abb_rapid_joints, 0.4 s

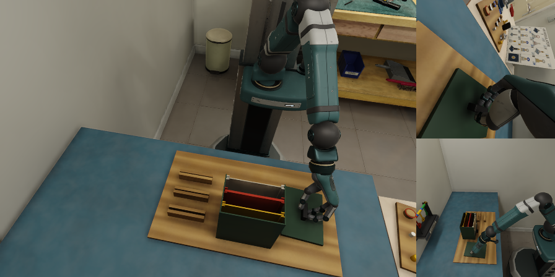R joints -14 27 102 13 -52, 648 133 43, 31 -41 -86, 57 80 -18, 15, tips 15 28 124, 24 53 125, 7 62 124. Torso joints 528. Base. Camera 1033 -119 757, -64 -9 -76, -17 99 3
MoveAbsJ [-14.4,27.2,102.3,12.7,-52.4], vmax, fine, tool0;
g_MoveTo 14.8;
Set_thumb [15.0,27.9,123.7];
Set_index [24.0,53.2,124.8];
Set_middle [6.6,62.2,123.8];
Set_torso [527.6];
Set_base [0.0,0.0,0.0];

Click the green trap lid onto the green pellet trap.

MoveAbsJ [-14.2,27.2,102.2,12.8,-52.6], vmax, fine, tool0;
g_MoveTo 0.0;
Set_thumb [16.0,38.9,120.7];
Set_index [22.0,44.3,121.8];
Set_middle [6.4,59.8,122.4];
Set_base [0.2,0.0,0.0];
